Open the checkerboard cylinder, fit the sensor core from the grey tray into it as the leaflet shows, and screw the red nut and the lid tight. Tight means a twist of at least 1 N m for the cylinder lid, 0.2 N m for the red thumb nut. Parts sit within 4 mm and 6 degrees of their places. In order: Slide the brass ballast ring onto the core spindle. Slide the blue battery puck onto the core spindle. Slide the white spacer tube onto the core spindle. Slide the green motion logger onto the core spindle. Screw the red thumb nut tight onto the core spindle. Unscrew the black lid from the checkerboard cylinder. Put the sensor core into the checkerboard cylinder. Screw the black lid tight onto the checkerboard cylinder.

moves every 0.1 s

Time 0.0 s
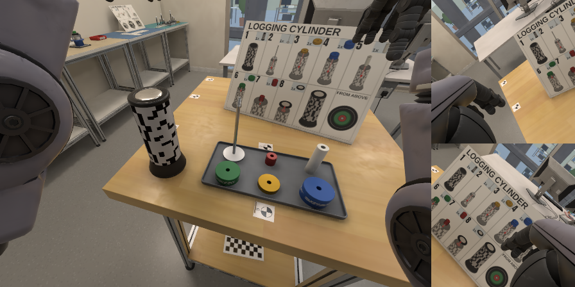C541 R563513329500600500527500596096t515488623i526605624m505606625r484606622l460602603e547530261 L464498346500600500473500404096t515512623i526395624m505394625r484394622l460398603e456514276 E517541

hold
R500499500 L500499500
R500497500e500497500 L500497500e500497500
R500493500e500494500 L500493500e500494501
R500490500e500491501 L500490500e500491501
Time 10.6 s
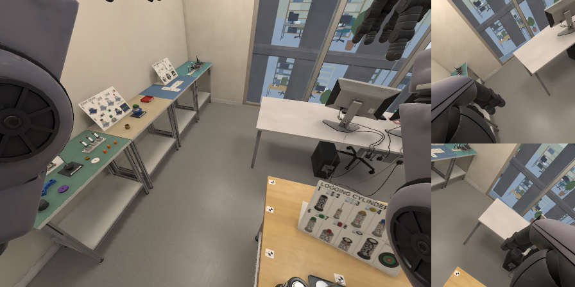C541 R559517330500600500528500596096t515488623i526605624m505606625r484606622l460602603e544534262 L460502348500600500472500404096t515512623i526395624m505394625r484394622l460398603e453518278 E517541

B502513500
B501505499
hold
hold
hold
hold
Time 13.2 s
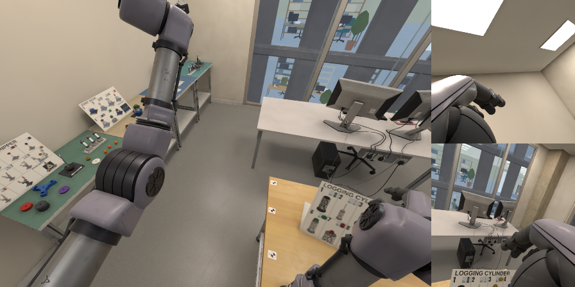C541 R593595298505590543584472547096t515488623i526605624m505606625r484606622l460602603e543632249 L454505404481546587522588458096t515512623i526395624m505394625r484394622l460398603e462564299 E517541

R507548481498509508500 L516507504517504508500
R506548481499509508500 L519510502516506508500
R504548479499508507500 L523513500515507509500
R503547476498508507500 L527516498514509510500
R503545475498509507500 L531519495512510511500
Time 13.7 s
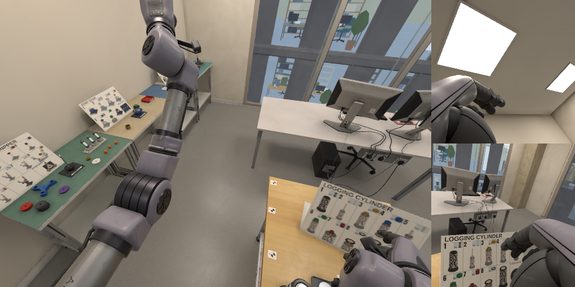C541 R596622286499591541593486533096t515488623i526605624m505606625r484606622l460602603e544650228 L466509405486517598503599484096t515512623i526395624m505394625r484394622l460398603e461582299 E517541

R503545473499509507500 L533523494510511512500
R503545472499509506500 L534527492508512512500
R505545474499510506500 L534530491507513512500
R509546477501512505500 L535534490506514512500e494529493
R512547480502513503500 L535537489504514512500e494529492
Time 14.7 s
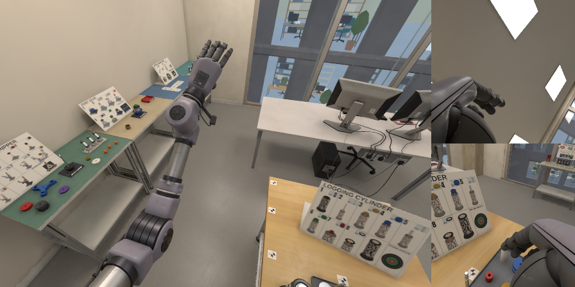C541 R605670262500589546600502494096t515488623i526605624m505606625r484606622l460602603e548660170 L502544394526504596460592507096t515512623i526395624m505394625r484394622l460398603e459613291 E517541

R505540474504508503500 L523543486496511511500
R504524483502505502500 L522544485495511511500
R501507494501502500500 L520544485494510511500
L517545485494510511500
L516546483493510510500
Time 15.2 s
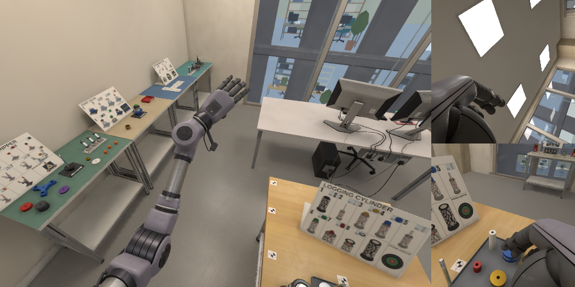C541 R607684253502587550599506485096t515488623i526605624m505606625r484606622l460602603e550657158 L516572385543522588442581508096t515512623i526395624m505394625r484394622l460398603e456623285 E517541

L514545483493509510500
L513547482492509510500
L510546481492508510500
L508545481491508510500
L506546480490507511500
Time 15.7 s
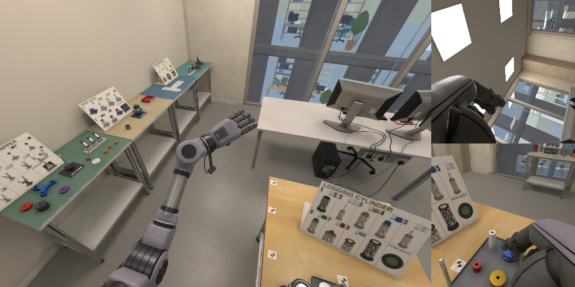C541 R607684253502587550599506485096t515488623i526605624m505606625r484606622l460602603e549657159 L522598374550543576429570507096t515512623i526395624m505394625r484394622l460398603e454632279 E517541

L505546480491507511500
L503546479490507510500
L502545478489506510500
L500544477490505510500
L498544476489505510500
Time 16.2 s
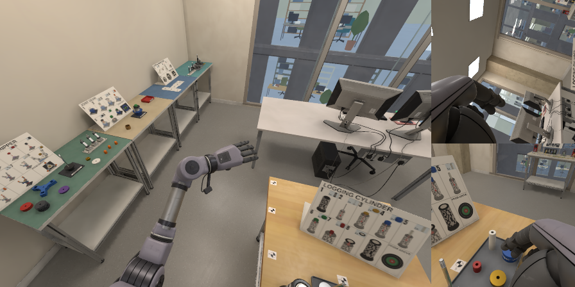C541 R607684253502587550599506485096t515488623i526605624m505606625r484606622l460602603e549657159 L524622363547563562418557504096t515512623i526395624m505394625r484394622l460398603e452640272 E517541

L496543476489505511500
L495543475489505511500
L493542474488504510500
L491542472487504511500
L489541472487503511500
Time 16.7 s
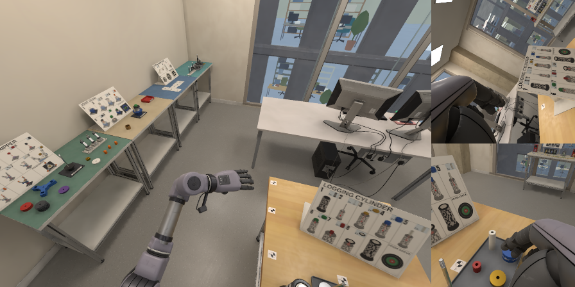C541 R607684253502587550599506485096t515488623i526605624m505606625r484606622l460602603e549657159 L521647348537583542408540501096t515512623i526395624m505394625r484394622l460398603e449646264 E517541

L489539472488502511500
L487538470487502512500
L485536470487502512500
L483536469487502512500
L482535468487501512500
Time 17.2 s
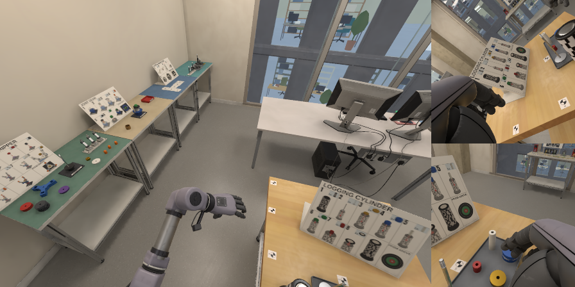C541 R607684253502587550599506485096t515488623i526605624m505606625r484606622l460602603e549657159 L512671329516597517401517497096t515512623i526395624m505394625r484394622l460398603e447651256 E517541

L481533466486501512500
L482528469487500512500
L488517481492500508500
hold
L500500500
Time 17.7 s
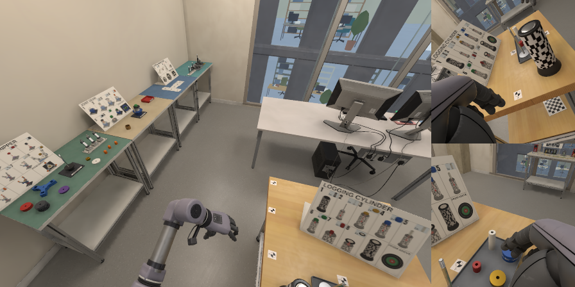C541 R607684253502587550599506485096t515488623i526605624m505606625r484606622l460602603e550657159 L504682315500600500400500496096t515512623i526395624m505394625r484394622l460398603e445654250 E517541

hold
hold
hold
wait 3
E491507
E468528
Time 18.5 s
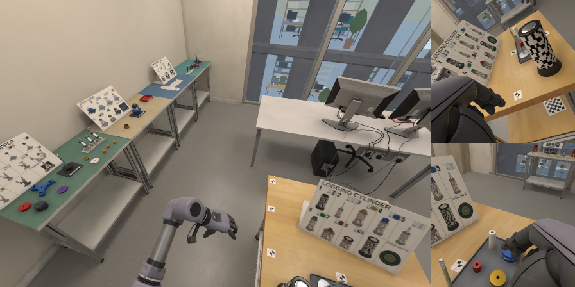C541 R606684254502587550599506486096t515488623i526605624m505606625r484606622l460602603e550657159 L503682316500600500400500496096t515512623i526395624m505394625r484394622l460398603e445654250 E516542

E437555
E413576
E406582
E422568
hold
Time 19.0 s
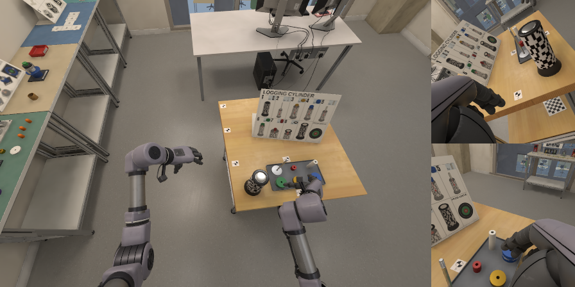C562 R586674298482587547597506525096t515488623i526605624m505606625r484606622l460602603e572647188 L468673314500600500410500457096t515512623i526395624m505394625r484394622l460398603e439644231 E491564

hold
hold
hold
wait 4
Rm500490500r500497501
Rm500466493r502477499l503488505
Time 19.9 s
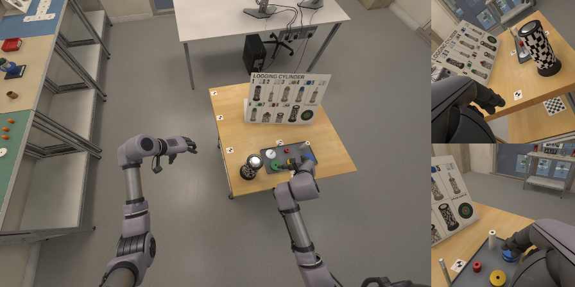C566 R583678304479587545595506532096t515488623i526605624m505604625r484606622l460602603e576651194 L463676312500600500413500451096t515512623i526395624m505394625r484394622l460398603e441648227 E489566

Rm500445471r505443480l509458503
Ri500499500m500451457r504440455l513438480
Rm500473461r502462450l509452455
Rl504479456
Rm500498493
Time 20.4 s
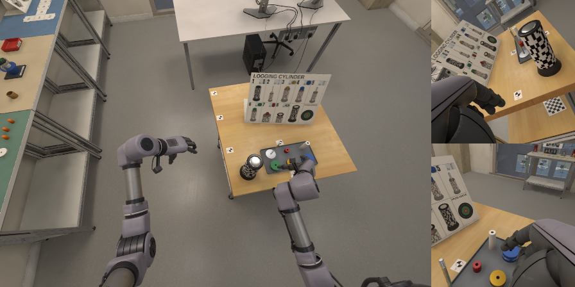C566 R583678304479587545595506532071t515488623i526604625m505544581r489540576l473537575e576651194 L463676312500600500413500451096t515512623i526395624m505394625r484394622l460398603e441648227 E489566

Rm500500495r500500494l500500493
R503506502500501500500t500502501i499494501l500500497
R511524507500503500500t500505501i499490501
R518539512500504500500t500509501i499488501
R521544514500504500500t500511501i499489500
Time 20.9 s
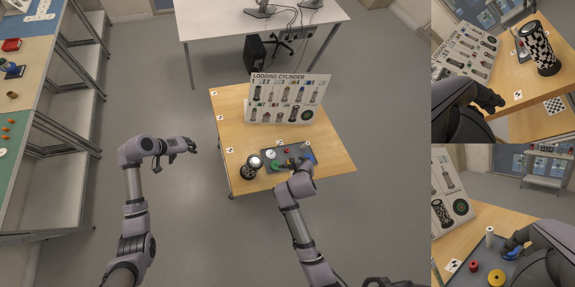C566 R587687307481587546596506529062t515492624i525595626m505544574r489540566l473538560e579650196 L463676312500600500413500451096t515512623i526395624m505394625r484394622l460398603e441648227 E489566

R522545514500505500500t500512501i500495500
R522545513500505500500i500495500
R521546513500505500500t500504498i500496500
R521545513500505500500t500501499
R519539512500505500500t500503500
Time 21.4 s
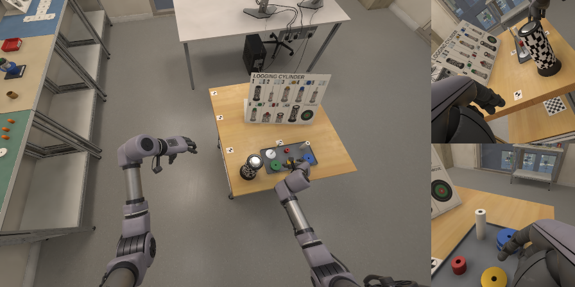C566 R599713315485587547598506520045t515505624i524586626m505544574r489540566l473538560e582651208 L463676312500600500413500451096t515512623i526395624m505394625r484394622l460398603e441648227 E489566

R510521507t500504500i500496500r500500499
R502506502t499500500i500500501
R500501499t500501500i500501500 L500500500
hold
Rt500501500r500500501
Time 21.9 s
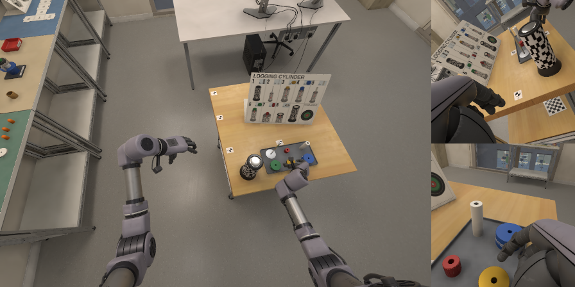C566 R602718317486587547598506518042t515507624i524585626m505544574r489540565l473538560e582652211 L463676312500600500413500451096t515512623i526395624m505394625r484394622l460398603e441647227 E489566

hold
R505507504
R513516508
R513519508
R507519504
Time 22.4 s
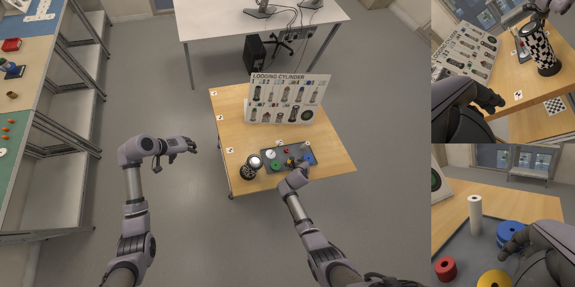C566 R606725319486587547598506518042t515507624i524585626m505544574r489540566l473538560e582652216 L463676312500600500413500451096t515512623i526395624m505394625r484394622l460398603e441647227 E489566

R501513500
hold
R500500500
hold
Rt500499500i500499500
Rt500502500i500496500
Rt500503500i500495500
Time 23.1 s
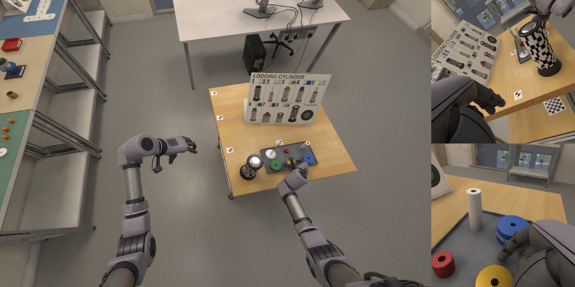C566 R606727319486587547598506518042t515507624i524584626m505544574r489540566l473538560e582652218 L463676312500600500413500451096t515512623i526395624m505394625r484394622l460398603e441647227 E489566

Ri500495500
Rt500503500i500495500
Rt500503500i500495500
Rt500503500i500495500
Rt500503500i500495500
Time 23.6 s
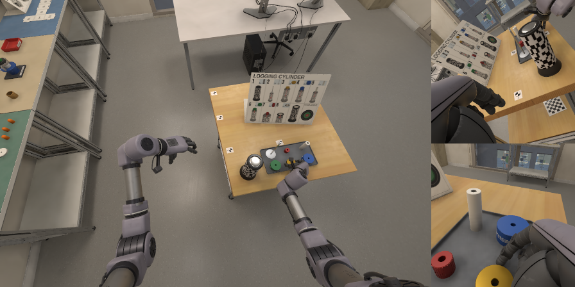C566 R606727319486587547598506518033t515512624i523577626m505544574r489540566l473538560e582652218 L463676312500600500413500451096t515512623i526395624m505394625r484394622l460398603e441647227 E489566

Rt500503500i500499500
Rt500504500i500501500
Rt500504500
Rt500505500
Rt500505499i499493499r500500499
Rt501513498i499485497m500500497r500500497l500500498
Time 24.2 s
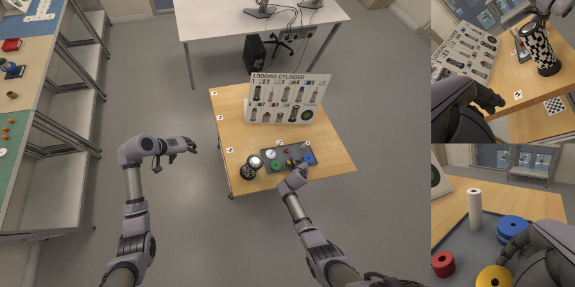C566 R606727319486587547598506518027t515517624i523575625m505544574r489540566l473538560e582652218 L463676312500600500413500451096t515512623i526395624m505394625r484394622l460398603e441647227 E489566

Rt501521495i498477494
Rt502522495m500500497r500500497l500500497
Rt502524495i498478494m500500497r500500497
Rt503523495i498477494m500500497r500500497l500500498
Rm500500497r500500497l500500498
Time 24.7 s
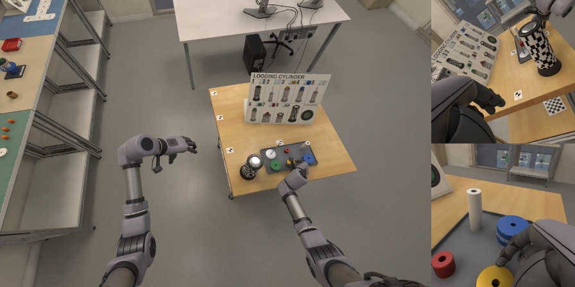C566 R606727319486587547598507518025t514518624i523573625m505544569r489540561l473538556e582652218 L463676312500600500413500451096t515512623i526395624m505394625r484394622l460398603e441647227 E489566

Rt504523495m500500497r500500497l500500498
hold
R501495500m500500497r500501497l500501498
R500479501500499500500
R499461501501496499500m500500497l500501498
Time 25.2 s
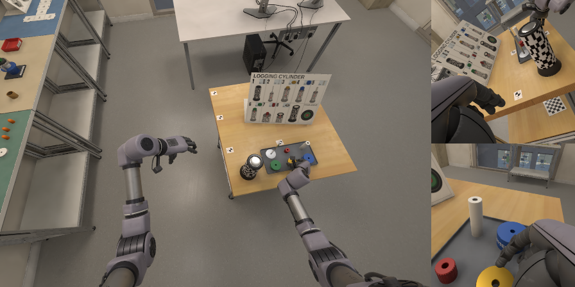C566 R606721319485587547598506519025t513518624i523573625m505544565r488541557l473539553e583652216 L463676312500600500413500451096t515512623i526395624m505394625r484394622l460398603e441647227 E489566

R498451502500492499500t505523495m500501498r500501499l500501498
R496448503500489500500
R495444504500487501500
R493448504500486501500m500500499r500501499l500501499
R487452507500484500500
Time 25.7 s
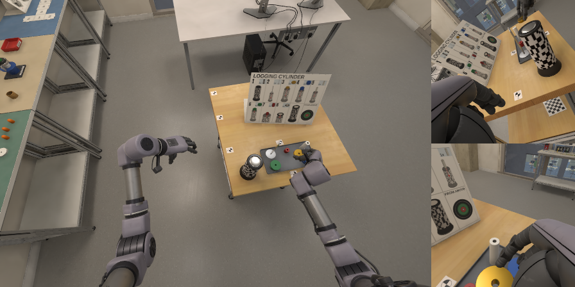C566 R603692321475587543591506541026t514518624i523573625m505545563r488542556l472540551e597646208 L463676312500600500413500451096t515512623i526395624m505394625r484394622l460398603e441647227 E489566

R480461509500483500500
R470474513500481500500
R469488514500484500500
R480495509500491501500
R494498503500497501500
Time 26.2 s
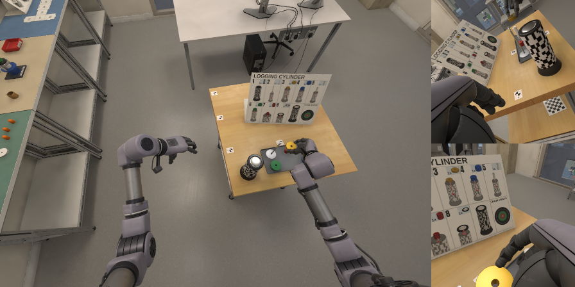C566 R590683326465587535578506562026t514518624i523573625m505545562r488543555l472540551e598646211 L463676312500600500413500451096t515512623i526395624m505394625r484394622l460398603e441647227 E489566

R501500500
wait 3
R501500500
R501500500
hold
hold
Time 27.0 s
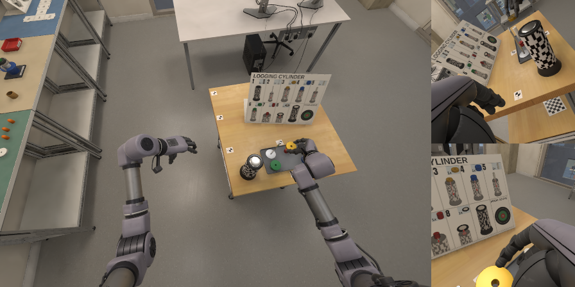C566 R590683326465587535578506562026t514518624i523573625m505545562r488543555l472540551e598646211 L463676312500600500413500451096t515512623i526395624m505394625r484394622l460398603e441647227 E489566

R491500507
R482500514
R476500518
R478501517
R487500510
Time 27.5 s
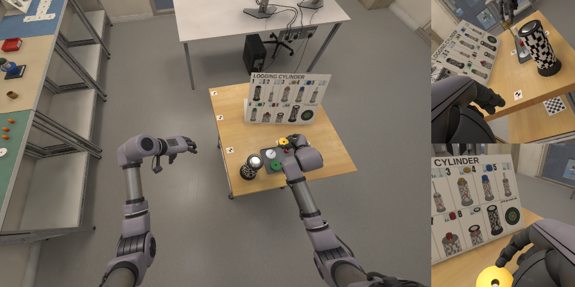C566 R582683333465587535578507562026t514518624i523573625m505545562r488543555l472540551e585651218 L463676312500600500413500451096t515512623i526395624m505394625r484394622l460398603e441647227 E489566

R496500503
R501503500
R500507500
R500509500
R500509500
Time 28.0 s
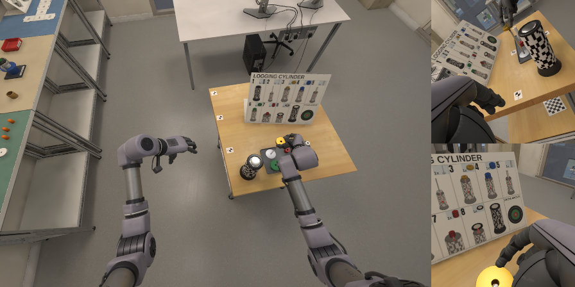C566 R581686333465587535578507562026t514518624i523573625m505545562r488543555l472540551e583652219 L463676312500600500413500451096t515512623i526395624m505394625r484394622l460398603e441647227 E489566

R500505500
hold
hold
hold
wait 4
R500516501
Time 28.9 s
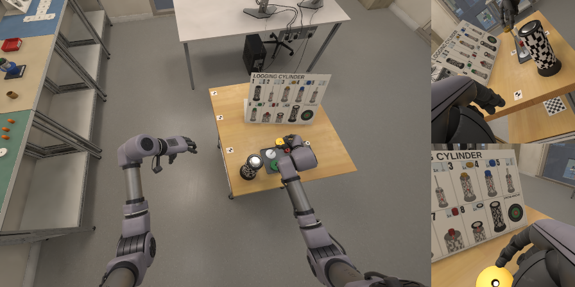C566 R580688333465587535578506562026t514518624i523573625m505545562r488543555l472540551e582652219 L463676312500600500413500451096t515512623i526395624m505394625r484394622l460398603e441647227 E489566

R500533501t505524495
R500541499
R500540499
R500540500
R500540500
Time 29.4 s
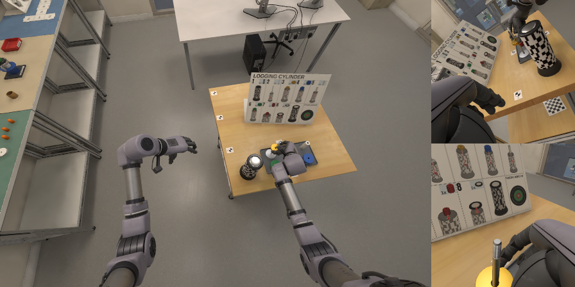C566 R581709334465587535578507562026t515518624i523573625m505545562r488543555l472540551e577653220 L463676312500600500413500451096t515512623i526395624m505394625r484394622l460398603e441647227 E489566

R500539500
R500536499
R500525499
R500514500
R500506500
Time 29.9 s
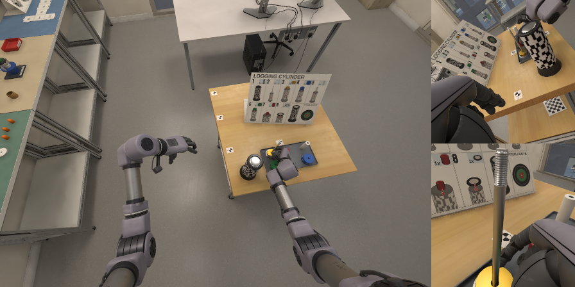C566 R580725333465587535578507562026t515518624i523573626m505545562r488543555l472540551e573653225 L463676312500600500413500451096t515512623i526395624m505394625r484394622l460398603e441647227 E489566

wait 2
Rt502512498i499488498
Rt499500500i500499500
Rt500499500i500501500
hold
R500501500t500499500i500501500
hold
Rt500495500i500504500m500500501r500500501
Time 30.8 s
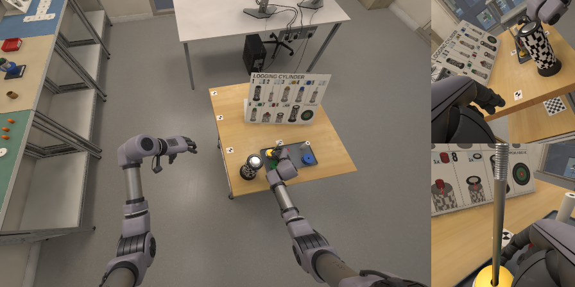C566 R580725333465587535578506562030t515515624i523576626m505545562r488543555l472540551e573653225 L463676312500600500413500451096t515512623i526395624m505394625r484394622l460398603e441647227 E489566

Rt500494500i501506500m500499505r500498505l500499504
Rt500496500m500498507r500497506
Rm500498508r500498507l500499504
Rm500500506r500500506l500499504
Rm500501504r500500504l500499504
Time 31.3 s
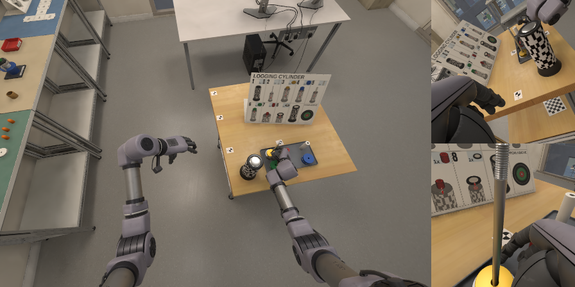C566 R580725333465587535578506562036t515511624i524582626m505543571r489540563l473539555e573653225 L463676312500600500413500451096t515512623i526395624m505394625r484394622l460398603e441647227 E489566

Rm500501503l500499504
Rr500500501
hold
hold
R512487490t500496500i500504500
R525476481500501500500t500493500i501508500
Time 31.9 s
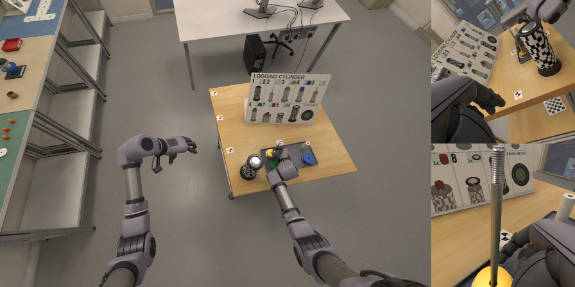C566 R582723332465587535578506562038t515510625i524582626m505544574r489540566l473538559e575653222 L463676313500600500413500451096t515512623i526395624m505394625r484394622l460398603e441647227 E489566

R536479481500505500500t500492500i501508500
R540487487500508500500t500495500
R543492491500510500500
R545495492500511499500
R545496492500511499500
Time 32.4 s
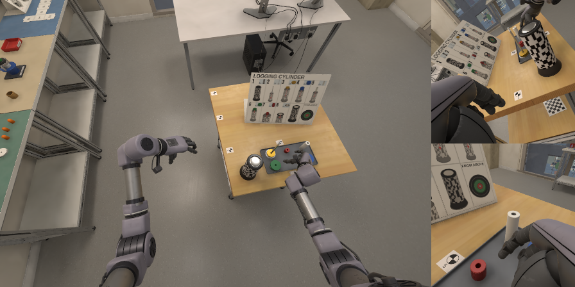C566 R605716324471587540587506550050t515502625i524590626m505544574r489540566l473538559e591649215 L463676312500600500413500451096t515512623i526395624m505394625r484394622l460398603e441647227 E489566

R544495492500511500500
R545495492500511500500
R543495493500511499500
R526497495500507499500
hold
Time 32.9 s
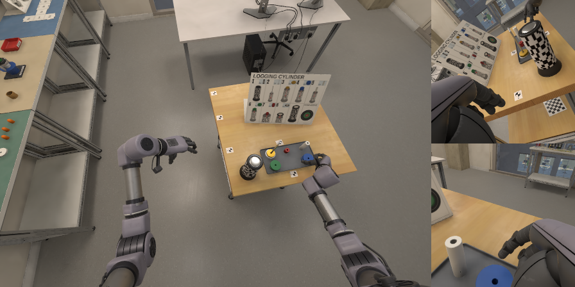C566 R627713321479587545594506533050t515502625i524590626m505544574r489540566l473538559e603643214 L463676312500600500413500451096t515512623i526395624m505394625r484394622l460398603e441647227 E489566

hold
R499500501
hold
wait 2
R499501500
hold
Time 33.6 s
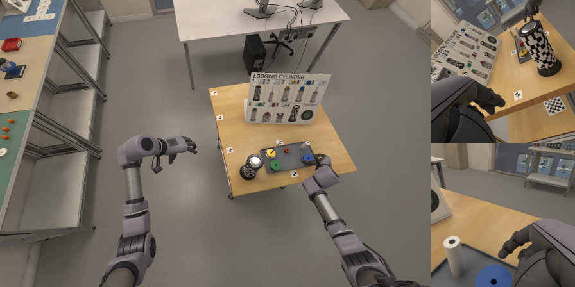C566 R626714321479587545594505533050t515502625i524590626m505544574r489540566l473538559e602644214 L463676312500600500413500451096t515512623i526395624m505394625r484394622l460398603e441647227 E489566

hold
hold
R507511506
R513522511
R509523509
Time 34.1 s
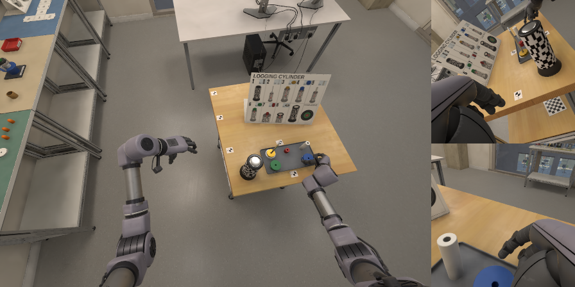C566 R630720324479587545594506533050t515502625i524590626m505544574r489540566l473538559e600645220 L463676312500600500413500451096t515512623i526395624m505394625r484394622l460398603e441647227 E489566

R503520503
R500512499
hold
R501500500
hold
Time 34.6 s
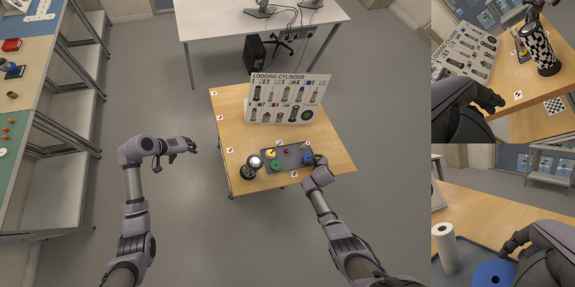C566 R630724324479587545594506533050t515502625i524590626m505544574r489540566l473538559e597646223 L463676312500600500413500451096t515512623i526395624m505394625r484394622l460398603e441647227 E489566

Rt500501500i500499500
Rt500504500i500496500
hold
Rt500504500i500496500
Rt500504500i500496500
Ri500496500
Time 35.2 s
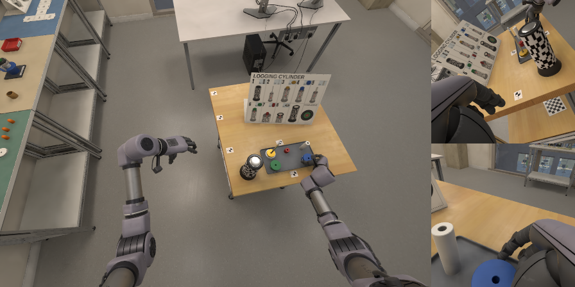C566 R630724324479587545594505533041t515508625i524584626m505544574r489540566l473538559e597646224 L463676312500600500413500451096t515512623i526395624m505394625r484394622l460398603e441647227 E489566

Rt500503500i500496500
Rt500503500i500495500
Ri500495500
Rt500502500i500495500
Rt500503500i500499500
Ri500495500
Rt501514498i499485497m500500498r500500498l500500498
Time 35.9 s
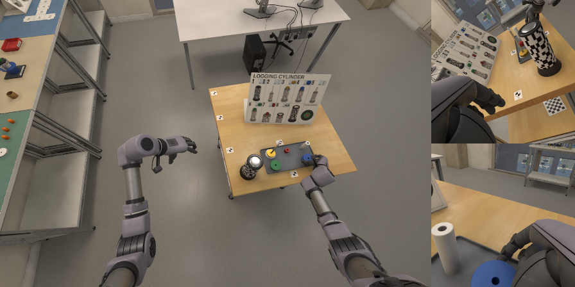C566 R630724324479587545594505533035t515511625i523578626m505544574r489540566l473538559e597646224 L463676312500600500413500451096t515512623i526395624m505394625r484394622l460398603e441647227 E489566

Rt502525496i498474494m500500497r500500497
Rt502528495i498472492m500500497l500500497
Rt503530494i498471492m500500497r500500497
Rt504530494m500500497r500500497l500500498
Rm500500497l500500498
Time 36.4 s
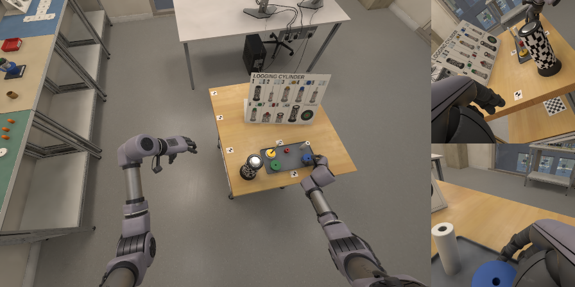C566 R630724324479587545594506533032t513513624i523576626m505544569r489540561l473538555e597646224 L463676312500600500413500451096t515512623i526395624m505394625r484394622l460398603e441647227 E489566

Rm500500497r500500497l500500498
hold
Rm500500497r500501497l500501498
R500492500
R499477500500499500500m500500497l500501498
R497464501501497500500m500501498r500501499l500501498
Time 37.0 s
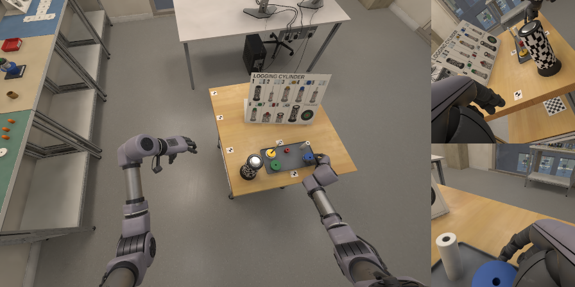C566 R629717324479587545594506534032t513513624i523577626m505544564r488541557l473539552e600645221 L463676312500600500413500451096t515512623i526395624m505394625r484394622l460398603e441647227 E489566

R493457501500495500500
R489454500500493500500
R487454501500492500500
R486453501500491501500t506530494m500500499r500501499l500501500
R486453501500491501500
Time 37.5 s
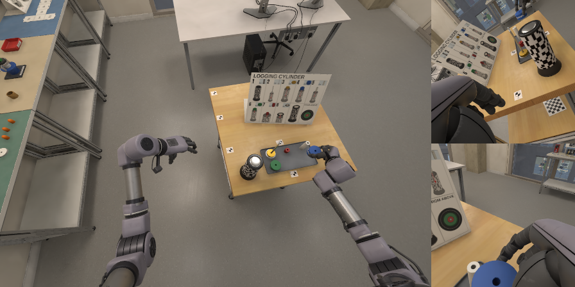C566 R623692324473587542589505546033t513513624i523577626m505545563r488543556l472540551e615635212 L463676312500600500413500451096t515512623i526395624m505394625r484394622l460398603e441647227 E489566

R480460501500492500500
R468470501500492500500
R459483501500492501500
R454491501500492501500
R453495501500493500500
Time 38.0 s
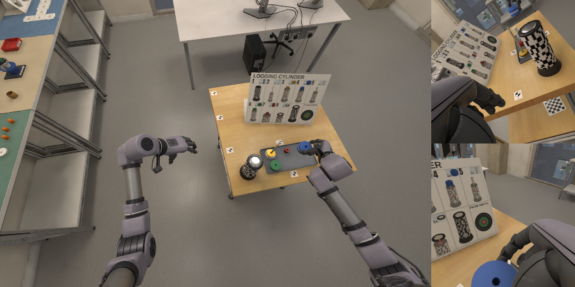C566 R603681324467587537581505559033t514513624i523577626m505545562r488543555l472541551e615635210 L463676312500600500413500451096t515512623i526395624m505394625r484394622l460398603e441647227 E489566

R451497501500493500500 L500500500
R463498500500495500500
R483498500t507530494
hold
R501500500500499501500
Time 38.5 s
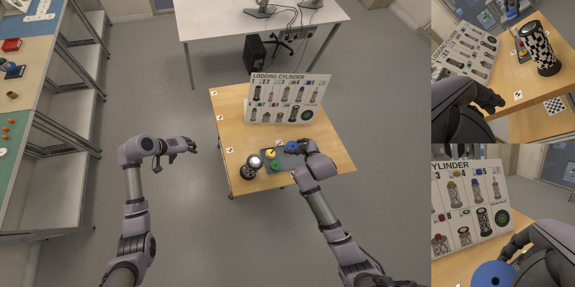C566 R590680324465587535577505563033t515512624i523577626m505545562r488543555l472541551e600645210 L463676312500600500413500451096t515512623i526395624m505394625r484394622l460398603e441647227 E489566

hold
hold
R491500510
R481500519
R476500524
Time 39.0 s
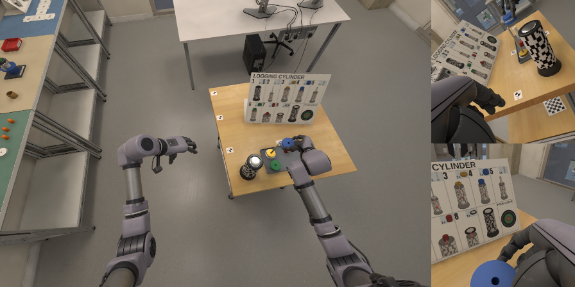C566 R586680328464587535577506564033t516512624i523577626m505545562r488543555l472541551e594648214 L463676312500600500413500451096t515512623i526395624m505394625r484394622l460398603e441647227 E489566

R479501521
R488501513t503531493i497471491
hold
R501503500
R501508499
